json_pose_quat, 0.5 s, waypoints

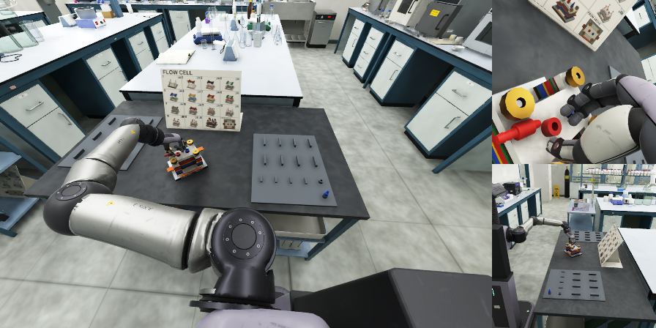R 374 -557 104, -5 2 -100, -57 -82 1, 24, tips 13 21 105, 20 57 105, 6 57 105, -8 34 55. Base. Head -86 49. Camera 57 -80 599, 5 -66 -75, -100 -7 0
{"arm": {"position": [0.374, -0.557, 0.104], "rotation": [0.003, -0.954, 0.298, 0.029], "gripper": 0.024, "thumb": [0.013, 0.021, 0.105], "index": [0.020, 0.057, 0.105], "middle": [0.006, 0.057, 0.105], "ring": [-0.008, 0.034, 0.055]}, "base": [0.000, 0.000, 0.000], "head": [-1.499, 0.852]}

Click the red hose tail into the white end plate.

{"arm": {"position": [0.375, -0.557, 0.121], "gripper": 0.023, "index": [0.021, 0.057, 0.105], "ring": [-0.008, 0.033, 0.056]}, "head": [-1.498, 0.851]}
